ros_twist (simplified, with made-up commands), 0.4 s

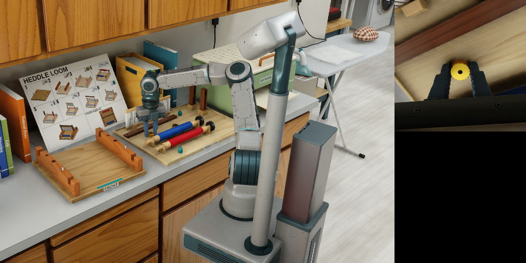R 579 -149 22, 0 0 -100, -50 -87 0, 27. Base. Camera -546 1293 1017, 47 -75 -47, -83 -55 5

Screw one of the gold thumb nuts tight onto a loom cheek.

twist: {linear: {x: 0.002, y: 0.087, z: 0.112}, angular: {x: 0.00, y: 0.00, z: 0.33}}
gripper: {position: 0.000}
cmd_vel: {linear: {x: 0.000, y: 0.000}, angular: {z: 0.000}}
